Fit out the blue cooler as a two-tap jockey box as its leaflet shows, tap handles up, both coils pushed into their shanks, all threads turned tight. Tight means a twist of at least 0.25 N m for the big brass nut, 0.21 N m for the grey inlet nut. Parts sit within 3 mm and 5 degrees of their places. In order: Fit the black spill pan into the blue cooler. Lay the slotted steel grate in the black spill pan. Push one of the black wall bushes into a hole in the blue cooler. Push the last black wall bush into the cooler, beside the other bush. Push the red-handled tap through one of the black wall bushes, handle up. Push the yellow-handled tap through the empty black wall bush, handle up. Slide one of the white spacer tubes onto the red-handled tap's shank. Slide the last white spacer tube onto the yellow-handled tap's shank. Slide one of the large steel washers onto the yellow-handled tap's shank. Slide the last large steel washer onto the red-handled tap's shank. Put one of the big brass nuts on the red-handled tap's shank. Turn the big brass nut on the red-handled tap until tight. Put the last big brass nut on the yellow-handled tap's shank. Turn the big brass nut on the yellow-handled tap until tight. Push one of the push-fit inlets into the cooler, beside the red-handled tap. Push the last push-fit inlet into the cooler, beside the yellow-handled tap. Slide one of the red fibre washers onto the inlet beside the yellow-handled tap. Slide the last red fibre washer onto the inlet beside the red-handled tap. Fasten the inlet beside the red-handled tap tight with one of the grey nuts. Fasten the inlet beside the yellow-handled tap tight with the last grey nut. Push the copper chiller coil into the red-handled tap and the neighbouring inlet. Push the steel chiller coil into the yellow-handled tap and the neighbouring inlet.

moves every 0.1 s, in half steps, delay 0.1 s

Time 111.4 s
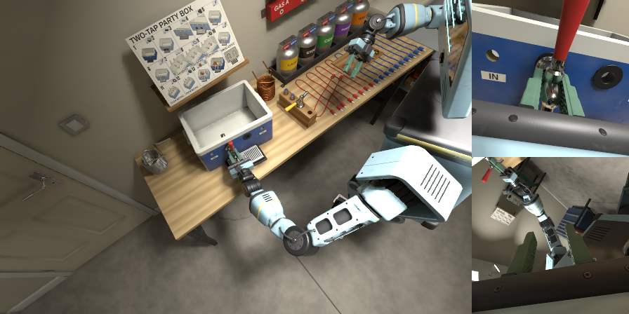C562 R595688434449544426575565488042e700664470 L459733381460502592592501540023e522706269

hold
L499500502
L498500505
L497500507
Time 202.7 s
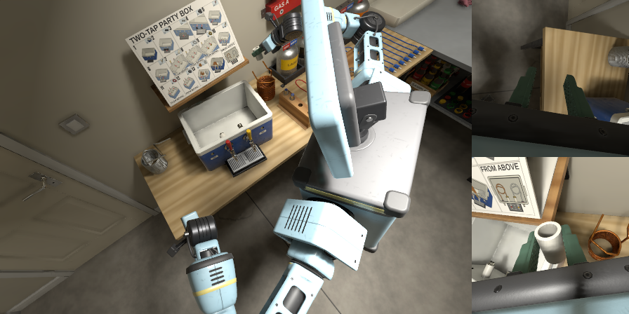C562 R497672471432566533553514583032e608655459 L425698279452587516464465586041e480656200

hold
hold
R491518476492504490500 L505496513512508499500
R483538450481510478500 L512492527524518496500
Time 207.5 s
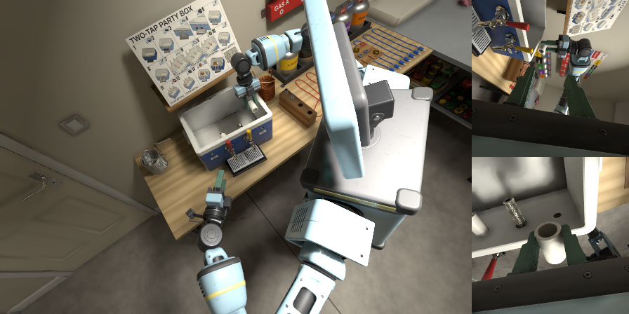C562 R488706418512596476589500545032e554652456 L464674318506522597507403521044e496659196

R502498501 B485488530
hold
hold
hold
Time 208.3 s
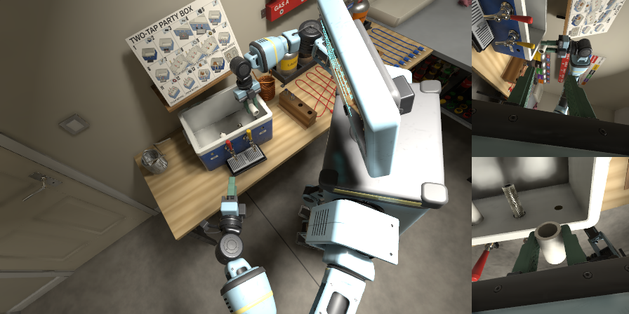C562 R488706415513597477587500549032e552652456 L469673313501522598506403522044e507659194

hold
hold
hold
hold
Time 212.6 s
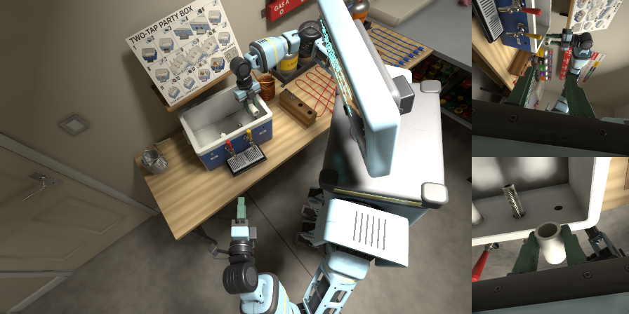C562 R488706415513597477587500550032e552652456 L477673297501522598506403521044e518718212

L500502500e477550575
Le476542577
Le474536581
Le473530584
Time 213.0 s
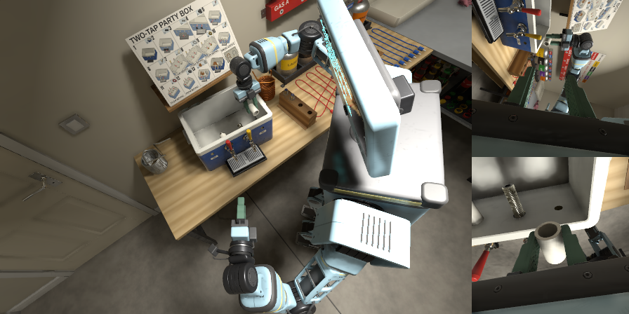C562 R488706415513597477587500550032e552653456 L477673297501522598506402521044e512727229

L501500498e476524577
Le486512546
hold
hold
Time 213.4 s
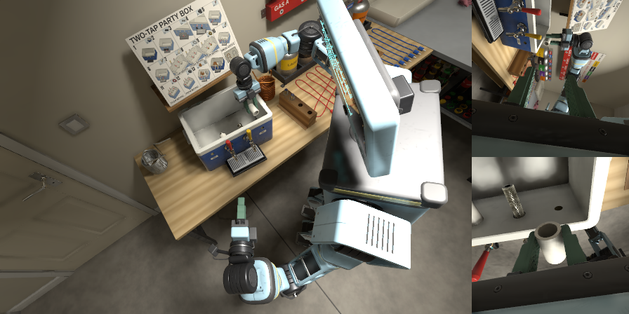C562 R488706415513596477587500550032e552653457 L477673297501522598506403521044e509730240

hold
hold
R480536519500504500500 L500472509494500519500e476472467
R460572539500506500500 L500442520486500540500e444442455
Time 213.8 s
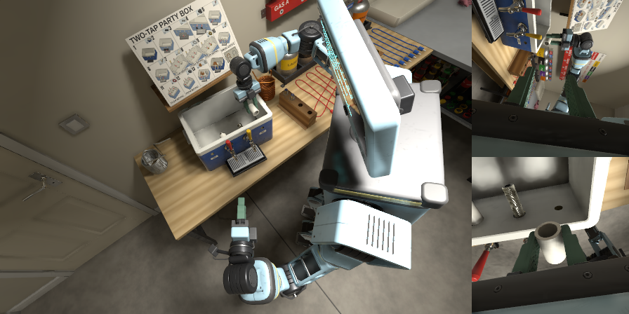C562 R487709417512597477587500549032e551654456 L477671298500523597511403523044e507728237

R452590546500506500500 L500426544481500555500
R454582543502506501500e473532483 L502424572481502560500
R473554530 L508444598484502554500
R491518511501502503500 L511466615487500543500e428442557
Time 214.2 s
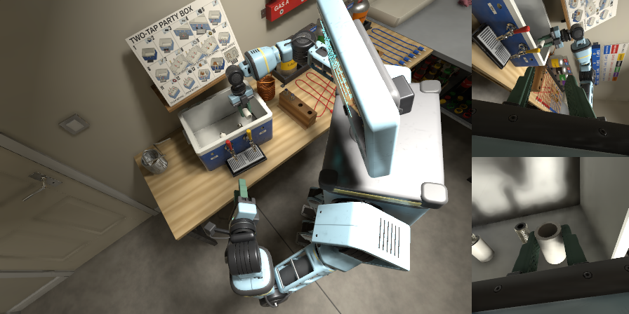C562 R478725425513596477589499545032e546661453 L478657312489534593548420535044e489711237

L513486625491500533500e440458578
L514494627492502527500e451466588
L513502629494502523500e461470594
L513504629494500523500e472474599
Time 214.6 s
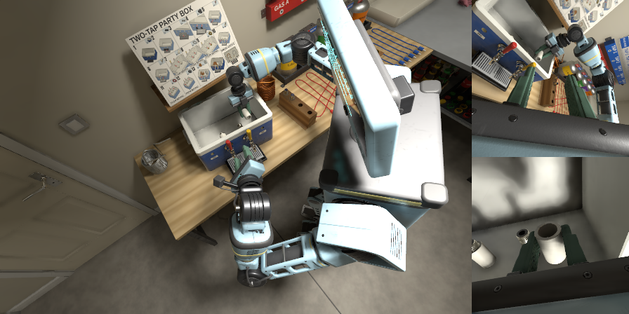C562 R478725425511597477589500545032e546661454 L481655342481537591566437540044e477702254

L516518628493500525500e485484596
L517530622492500527500e497494584
L514556614492500527500e509514566
L510578599491502529500e520530547
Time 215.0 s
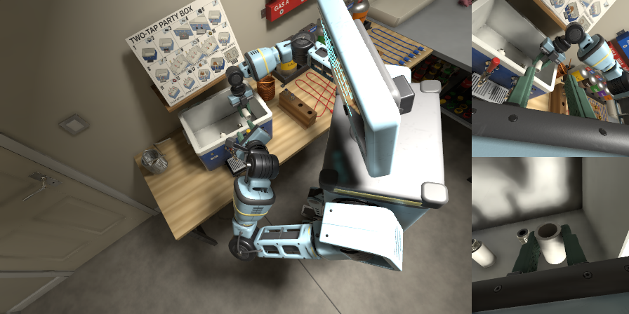C562 R478725425511597477589500545032e546661454 L484661365474538589576452543044e476700272

L509600577491502529500e528548520
L507616556491500529500e535556496
L504628535490500526500e538562474
R500500500 L502630519491502524500e543562458
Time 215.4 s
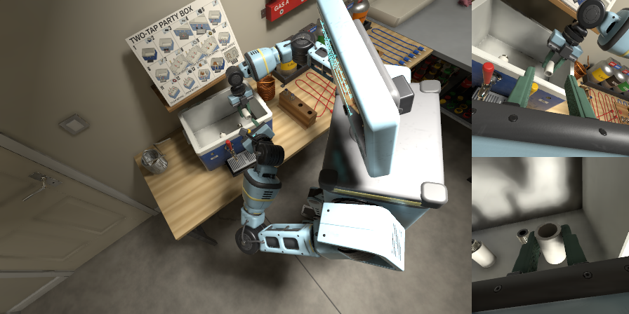C562 R478725425511597477589501545032e546661454 L486684378467538586585472545044e482711273

L500634509492502523500e546562453
L501632507492502523500e548556454
L502632505492502523500
L502624505494502522500
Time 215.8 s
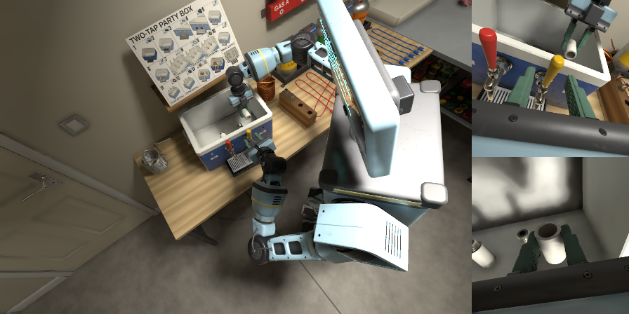C562 R478725425511597477589500545032e546661454 L486712380461536585589490545044e492722263

L500604504494500517500
L501574503496500514500
L501540503
L500514500
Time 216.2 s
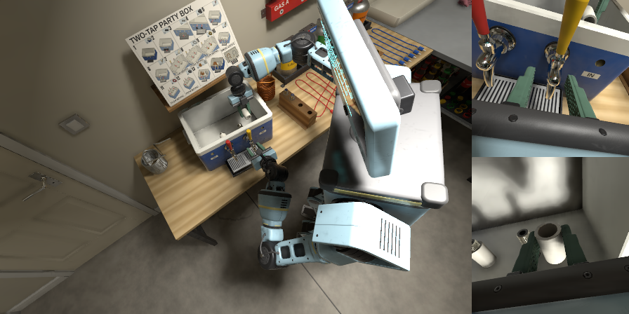C562 R478725425511597477589500545032e546661454 L486729381458534584589500545044e499728259

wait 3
L500500500
hold
L499502502
hold
hold
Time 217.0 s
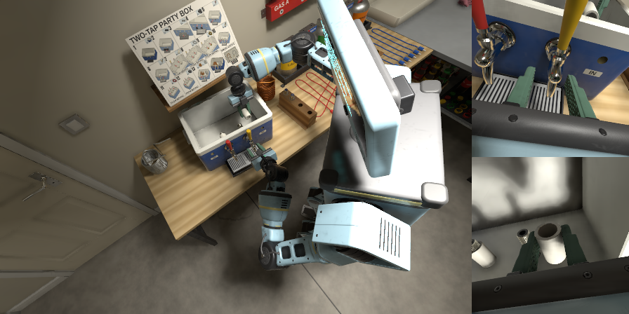C562 R478725425511597477589500545032e546661454 L486729381458534584589500545044e499728260

hold
L494498522502502496496
L492498542503504493493
L490502546
L490506535502502496497
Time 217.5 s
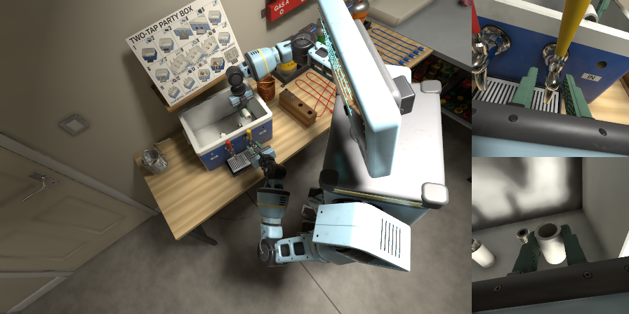C562 R478725425511597477589500545032e546661453 L484729388460534585590496543037e497727265

L490506526
L491506520
L495506511
L498502504
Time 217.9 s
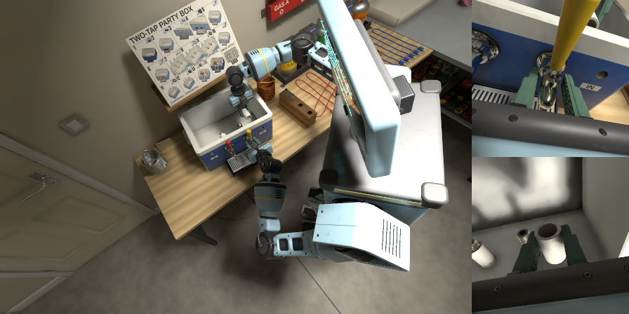C562 R478725425511597477589500545032e546661453 L483730393461534586590495543034e497726269

hold
L500498500500500500466
hold
hold
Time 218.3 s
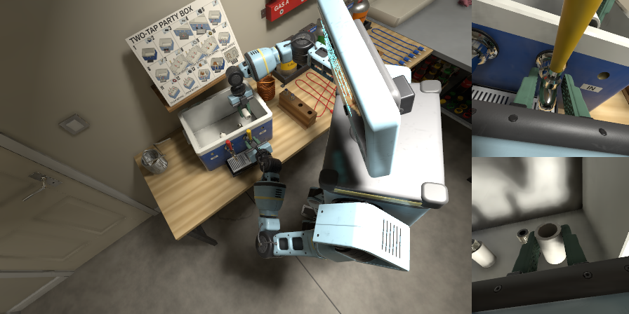C562 R478725425511597477589500545032e546661454 L483730393461534586590495543023e497726269

hold
hold
L500500500
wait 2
L500500500499500502500
L500500500498500505500
L498500504497500507500
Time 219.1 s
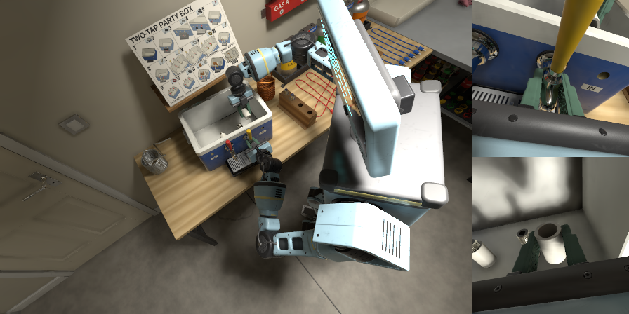C562 R478725425511597477589500545032e546661454 L483730393460534585590498543023e497726269

L497500507
L500500500500500500500
L500500500500500500500
hold
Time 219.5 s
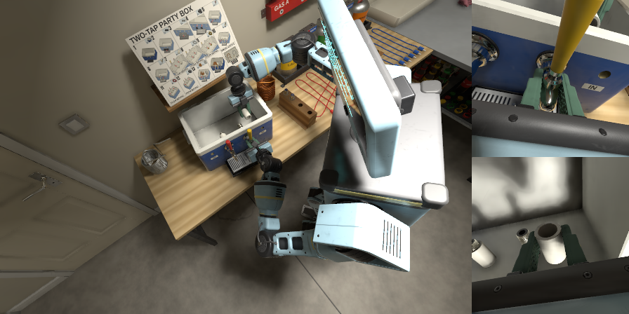C562 R478725425511597477589500545032e546661453 L483730393460534585590499543023e496726270

hold
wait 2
R489506504
R478514510
R466522511
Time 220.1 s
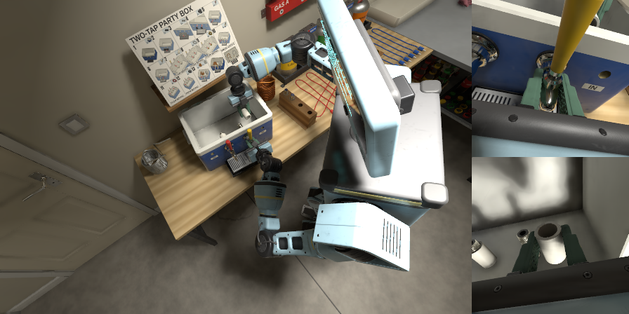C562 R477726426511597477589500545032e544662452 L483730393460534585590499543023e496726270

R461526513
R463526505
R468526498
R473524492
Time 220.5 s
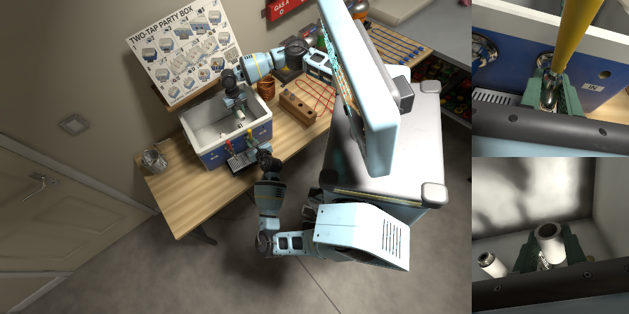C562 R468732427511597477589500545032e537666446 L483730393460534585590499543023e496726270

R476524489
R481518489
R488512492
R495506496
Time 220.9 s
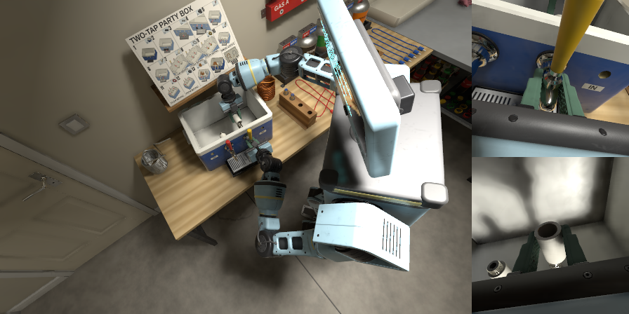C562 R464736425511597477589500545032e533668442 L483730393460534585590499543023e496726270

R498502499
hold
hold
hold
R501500498501500498500
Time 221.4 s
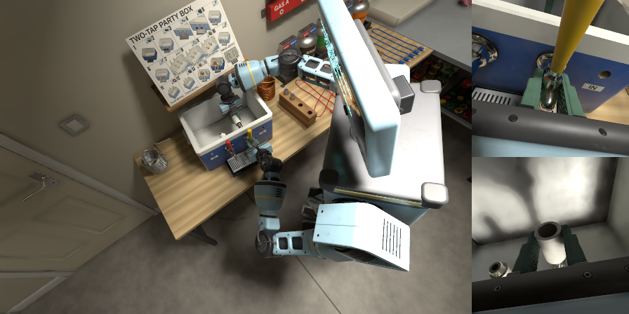C562 R464736425511597477589500545032e533668442 L483730393460534585590499543023e496726270

R502500495
R503500493
R506500492
R506500492
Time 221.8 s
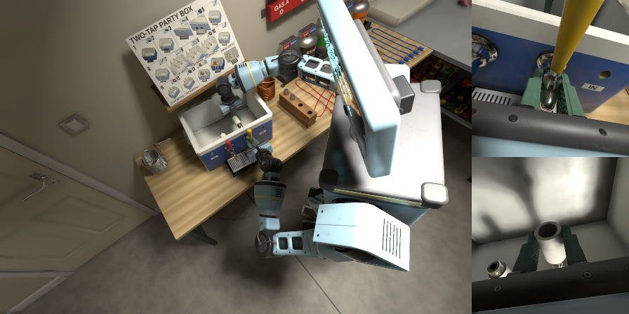C562 R464736424512597477589500545032e533668442 L483730393460534585590499543023e496726270

R505500489
R505500489
R504500491
R504500491
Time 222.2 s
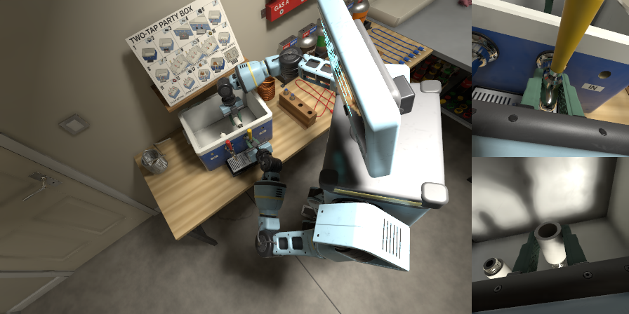C562 R466736421512597477589499545032e534668443 L483730393460534585590499543023e496726270

R505500489e501492503
R505500489
R504500491
R504500491
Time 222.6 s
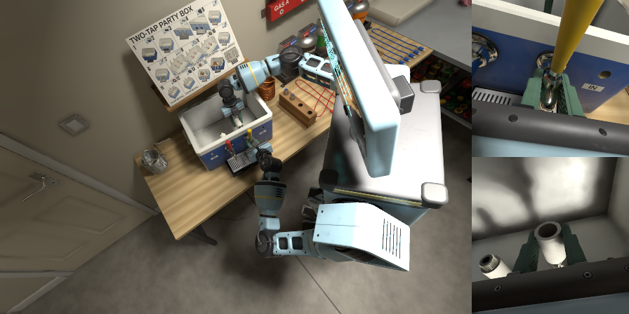C562 R467736419512597477589499545032e534667444 L483730393460534585590499543023e496726270

R504500491
R504500491
R505500489
R505500489
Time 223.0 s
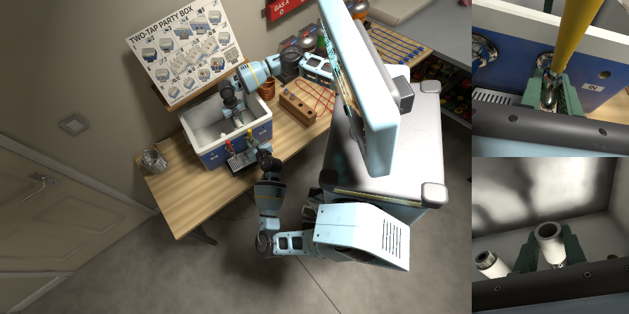C562 R468736417512597477589499545032e535667444 L483730393460534585590499543023e496726270

R504500491
R504502491
R504502491
R504500491
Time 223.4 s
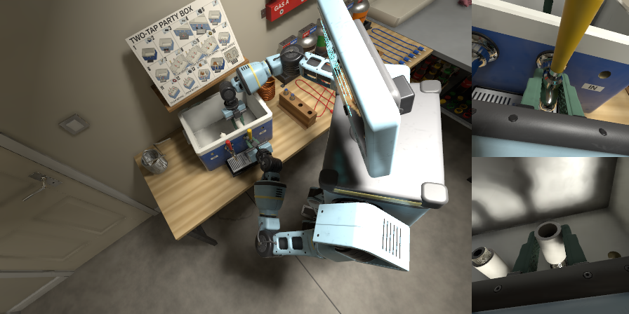C562 R469736415512597477589500545032e535667445 L483730393460534585590499543023e496726270

R505500489
R505500489
R504502491
R504502491
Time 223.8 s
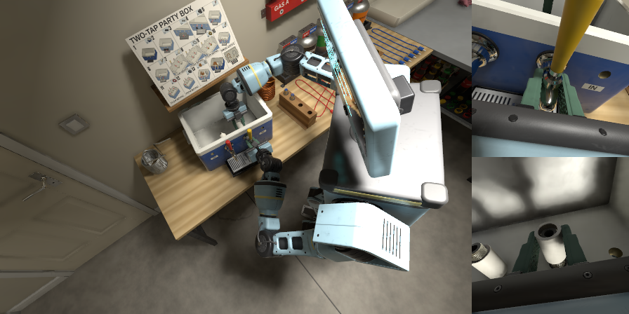C562 R470736413512597477589500545032e536667445 L483730393460534585590499543023e496726270

R505502489
R505500489
R505500489
R505500489
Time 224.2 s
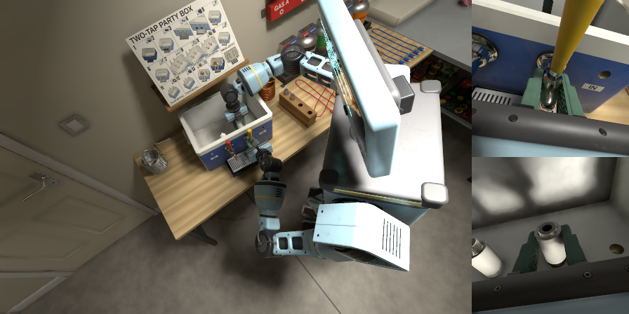C562 R471736411512597477589499545032e536667445 L483730393460534585590499543023e496726270

R504502491
R503502493
R502502495
hold
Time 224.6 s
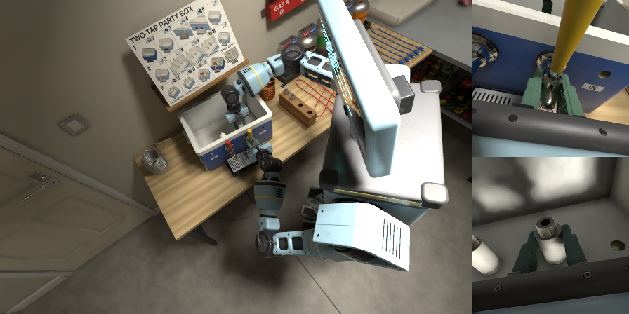C562 R472736409512597477590499545032e536667446 L483730393460534585590499543023e496726270

hold
R500500500
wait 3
R500500500500500500513
hold
hold
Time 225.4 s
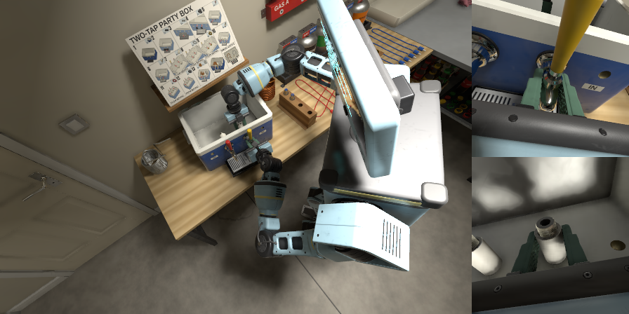C562 R472736409512597477589499545045e536667446 L483730393460534585590499543023e496726270

R500500500
hold
hold
L500500500499500502518
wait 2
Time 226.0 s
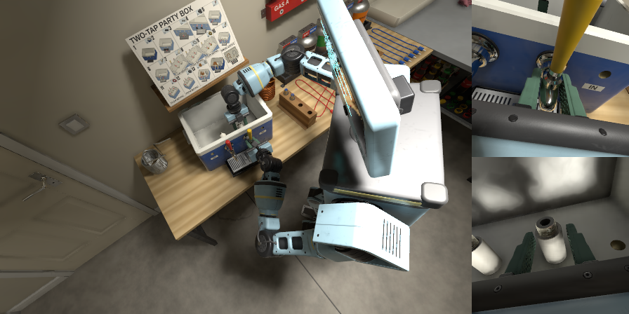C562 R472736409512597477589500545045e536667446 L483730393460534585590500543041e496726270

hold
hold
hold
R501484498 L517486468501500498500
R498466495500500500495 L533474434
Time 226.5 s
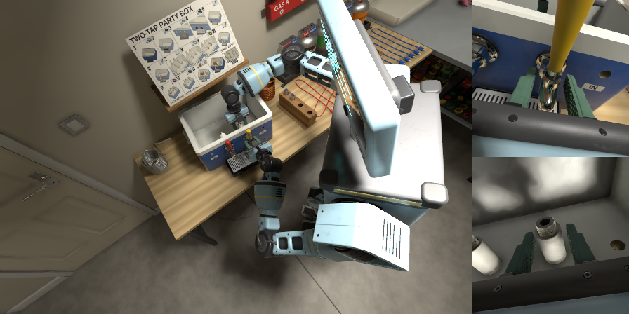C562 R472736409512597477589499545045e536666446 L483730392460534585590500543041e496726268

R483452488503502508500 L540468417
R466452482509502515490 L537470424
R445460477511502525500 L523482455
R426472469513502530492 L507494484
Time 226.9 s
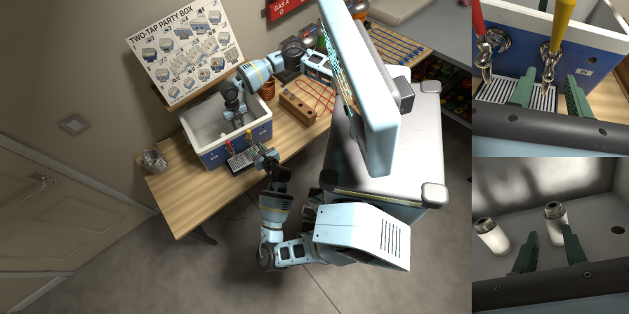C562 R465725406501598482590507544030e535661444 L491723375460534585590499543041e497726256

R415484461512504532500e466482465
R413490456510504531495
R414498452504502524500
R419508452501500518497
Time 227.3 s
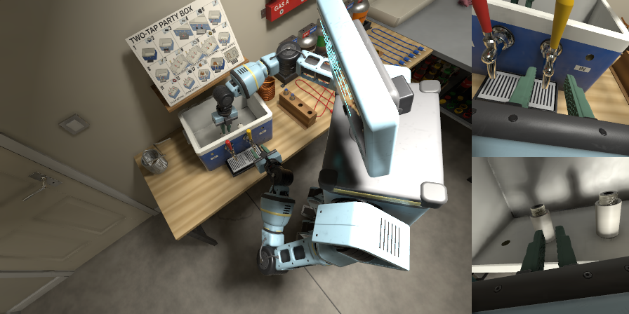C562 R446723397480597489588523543017e526660435 L491723375460534585590499543041e497726255

R420516453497500516500
R425520452494500513500
R435520455495500511500
R449524457497500507500
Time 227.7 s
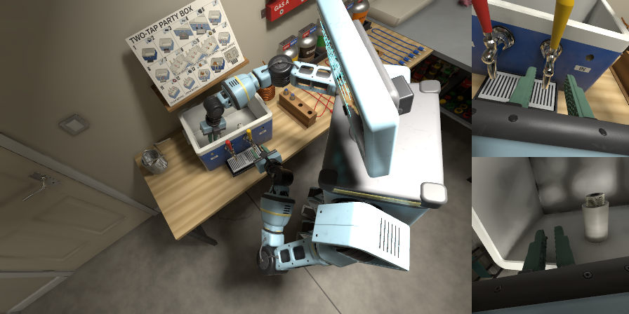C562 R432726388472595486585531542014e518665421 L491723375460534585590499543041e497726255

R471520463498500505500e482510457
R493518468
R503508475
R511508472
